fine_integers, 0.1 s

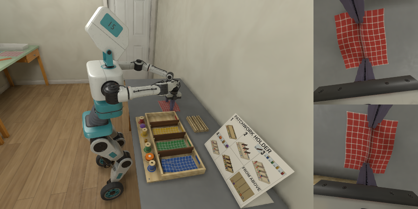R 581 -52 3, 0 0 -100, 98 -18 0, 2. L 608 95 3, 0 0 -100, -98 18 0, 2. Base. Camera -70 -1081 803, 37 76 -53, 92 -40 7
58105,-5238,330,-24091,-20154,-47,186,60770,9484,301,20131,-24118,-85,190,0,0,0

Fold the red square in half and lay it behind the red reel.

58106,-5238,2230,-24074,-20163,-29,155,60704,9558,2201,20137,-24100,-85,68,1,-1,2
